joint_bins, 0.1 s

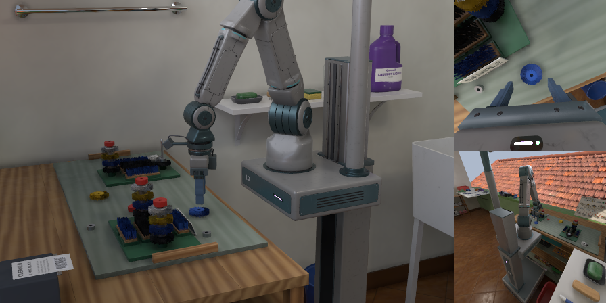R joints -35 20 -21 135 14 26 27, 394 94 951, 1 -1 -100, -41 -91 1, 73. Torso joints 575. Base. Camera 896 1451 1465, -38 -89 -26, -92 40 -2

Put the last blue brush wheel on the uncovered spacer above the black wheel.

128 128 128 128 128 128 128 169 128 128 128 128
